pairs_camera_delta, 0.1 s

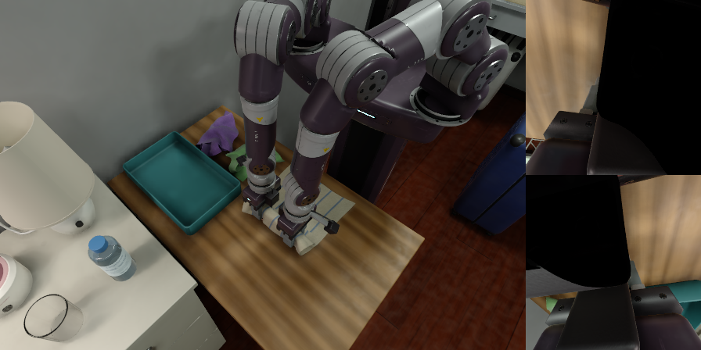R -1 97 887, 1 61 79, -68 59 -44, 32. L 83 162 843, 1 61 79, 68 -59 44, 37. Base. Camera 790, -2 -60 -80

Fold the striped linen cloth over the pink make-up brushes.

R: position x=+0 y=+1 z=+3 rotation rx=+0.1 ry=+0.2 rz=-0.2 grip=-2 | L: position x=+0 y=+0 z=+1 rotation rx=+0.0 ry=+0.2 rz=+0.2 grip=-2 | base forward=+0 left=+0 turn_left=+0.0
